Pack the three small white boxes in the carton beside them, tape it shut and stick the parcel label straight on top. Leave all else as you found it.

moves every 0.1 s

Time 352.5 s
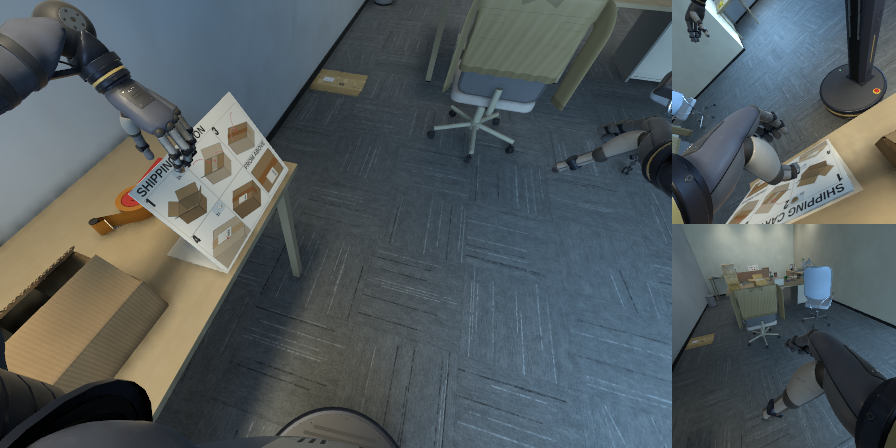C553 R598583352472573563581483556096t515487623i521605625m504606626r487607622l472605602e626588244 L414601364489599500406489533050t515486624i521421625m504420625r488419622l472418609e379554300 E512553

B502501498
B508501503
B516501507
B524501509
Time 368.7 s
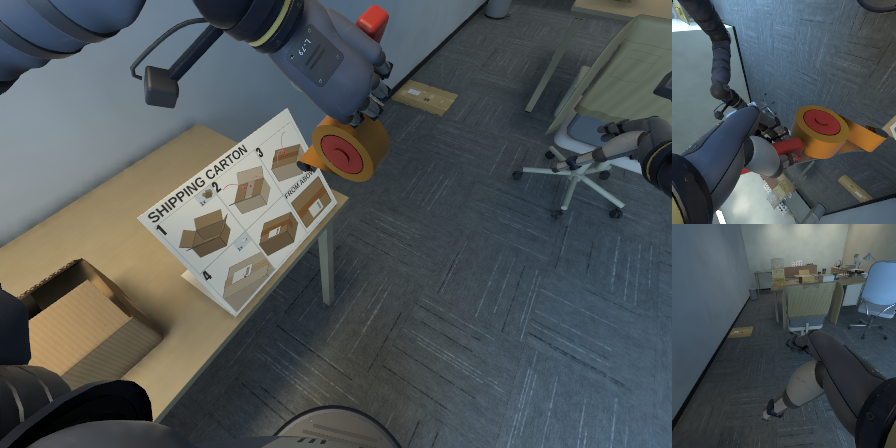C553 R598583352472573563581483556096t515487623i521605625m504606626r487607622l472605602e627588248 L500554339525558578427459554016t516470624i522439626m505440626r488442622l474443609e398539319 E512553

B443501482
B449501484
R500501502 B455501486
B463501489
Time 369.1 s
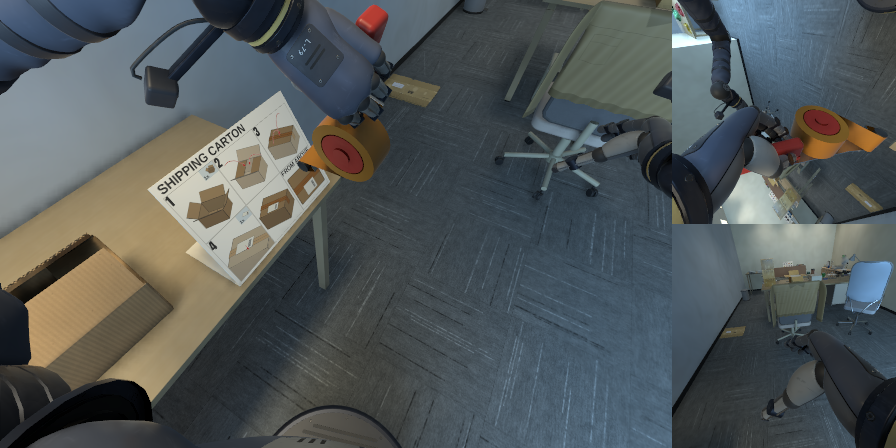C553 R598583352472573563581483556096t515487623i521605625m504606626r487607622l472605602e626588246 L500554339525558578427459554016t516470624i522439626m505440626r488442622l474443609e398539318 E512553

B471500492
B480500495
B489500497
B497500500
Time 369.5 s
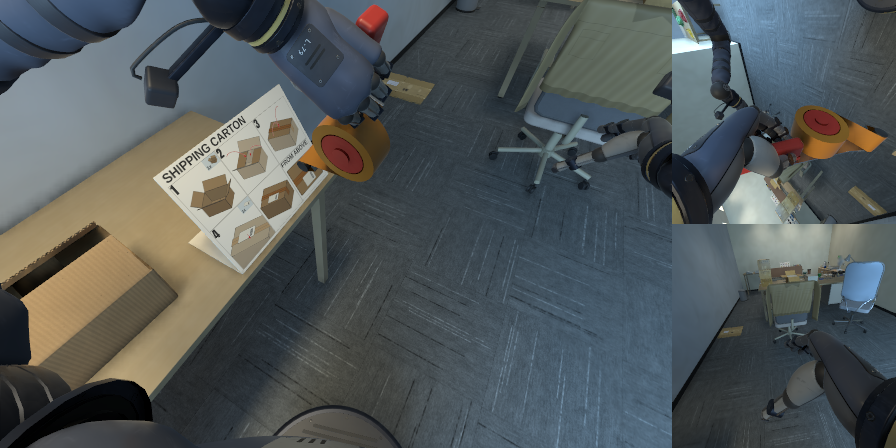C553 R598583352472572563581483556096t515487623i521605625m504606626r487607622l472605602e626589244 L500554339525558578427459554016t516470624i522439626m505440626r488442622l474443609e398539317 E512553

B502500506
Lt502462483l499500500 B504500514
B504500523
R498499499 B505500530
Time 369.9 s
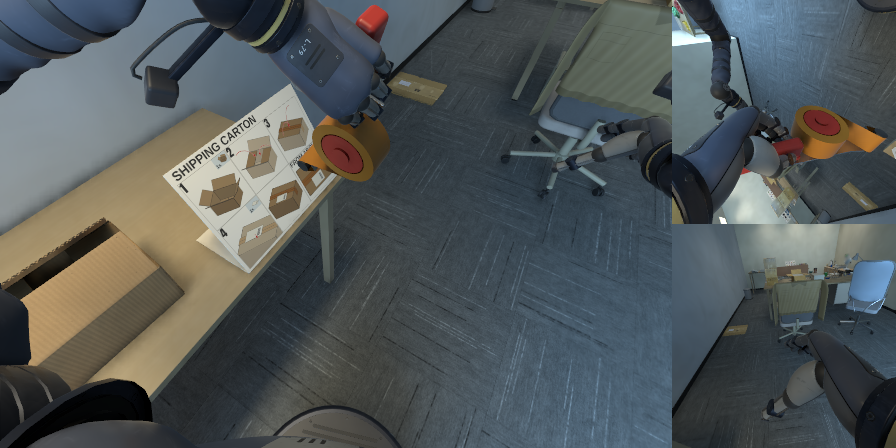C553 R598584352472573563581483556096t515487623i521605625m504606626r487607622l472605602e626588241 L500554339525558578427459554016t516470624i522439626m505440626r488442622l473443609e399539316 E512553

L497498498 B507501537
Li497527487l501501500 B508501543
R499500502 L499500501 B509501549
B510501554
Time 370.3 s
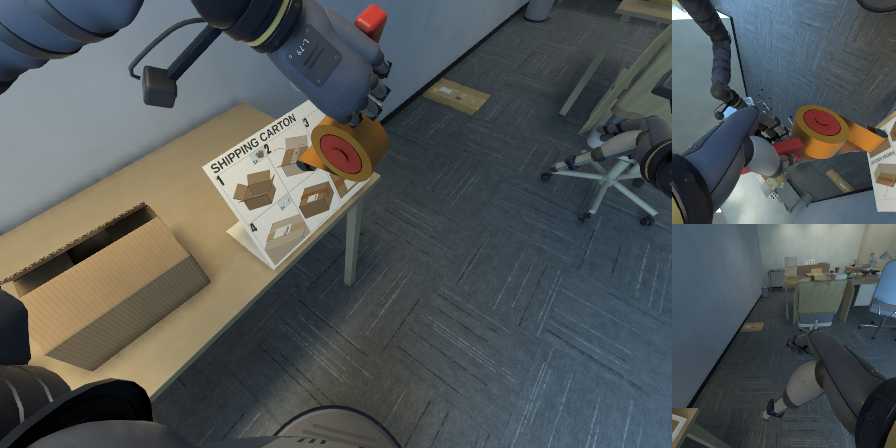C553 R597583352472573563581483556096t515487623i521605625m504606626r487607622l472605602e626589240 L499555339525558578427459554016t516470625i523439626m505440626r488442622l474443609e399539317 E512553

Ll499501500 B511501560
B512501566
B513501570
R499500500 Lt502462482l500502499 B514501574
